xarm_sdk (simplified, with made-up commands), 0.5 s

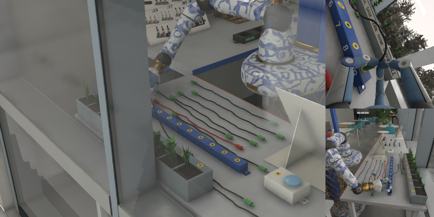R 556 -270 75, 85 51 -14, 51 -71 49, 3, tips 0 -12 134, 0 3 133, -11 7 132. Base. Camera 1569 1372 1013, -50 -73 -47, -81 58 -5
arm.set_servo_cartesian([556.3, -270.5, 75.3, 105.7, -59.2, 107.7])
arm.set_gripper_position(18)
arm.move_thumb(0.0, -12.3, 133.9)
arm.move_index(0.4, 3.3, 133.5)
arm.move_middle(-10.8, 6.8, 131.8)
base.move(0.0, 0.0, 0.0)

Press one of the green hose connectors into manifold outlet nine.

arm.set_servo_cartesian([555.2, -272.4, 61.4, 105.9, -59.1, 107.5])
arm.set_gripper_position(0)
arm.move_thumb(0.0, -6.9, 130.7)
arm.move_index(-4.5, -2.6, 128.4)
arm.move_middle(-7.5, 4.6, 129.7)
